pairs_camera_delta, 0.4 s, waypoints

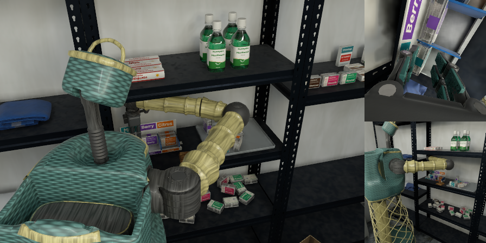R -239 56 1734, -3 68 73, 28 71 -65, 38. Base. Camera 1046, -3 -85 -52

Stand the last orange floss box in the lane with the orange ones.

position x=+164 y=-3 z=-3 rotation rx=-5.8 ry=-12.4 rz=-10.2 grip=+3 | base forward=+0 left=+0 turn_left=+0.0
